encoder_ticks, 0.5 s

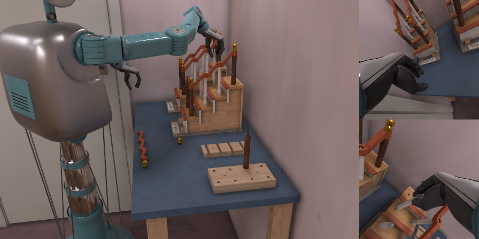R joints 90 33 -72 62 46 -89 65, 642 -339 1240, 1 0 -100, 75 -66 1, 6, tips 16 36 124, 24 55 125, 6 58 125. L joints 30 14 -41 113 11 -88 32, 461 61 1061, 6 -2 -100, -96 26 -6, 25, tips 15 -27 124, 24 -66 125, 6 -67 125. Torso joints 472. Base. Camera -644 -1141 1597, 71 57 -42, 61 -79 -4
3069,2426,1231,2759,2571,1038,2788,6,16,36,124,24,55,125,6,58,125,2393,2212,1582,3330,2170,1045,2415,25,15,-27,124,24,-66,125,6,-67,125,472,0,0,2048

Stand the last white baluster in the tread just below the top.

3062,2423,1230,2746,2568,1051,2784,0,18,50,119,22,48,122,6,50,121,2394,2212,1581,3330,2170,1045,2415,25,15,-27,124,23,-66,125,6,-67,125,472,0,0,2048
